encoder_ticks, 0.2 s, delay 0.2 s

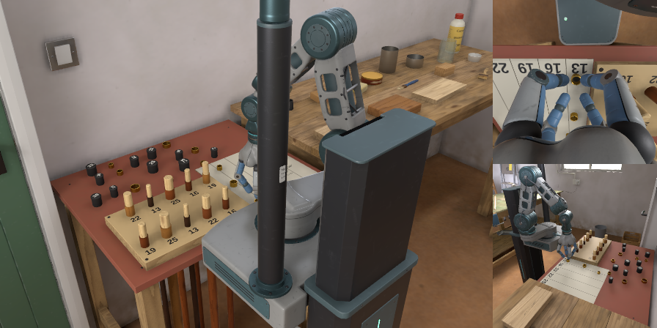R joints 103 -115 9 137 0 34 -31, 283 -104 59, 0 0 -100, 72 69 0, 35, tips 0 -27 157, 27 0 158, 0 27 158, -27 0 158. Torso joints 574. Base. Camera -580 645 827, 66 -54 -51, -64 -77 -2
3214,737,2152,3608,2048,2434,1693,35,0,-27,157,27,0,158,0,27,158,-27,0,158,574,0,0,2048

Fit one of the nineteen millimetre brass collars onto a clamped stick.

3204,743,2214,3625,2048,2354,1698,35,0,-27,157,27,0,158,0,27,158,-27,0,158,574,0,0,2048
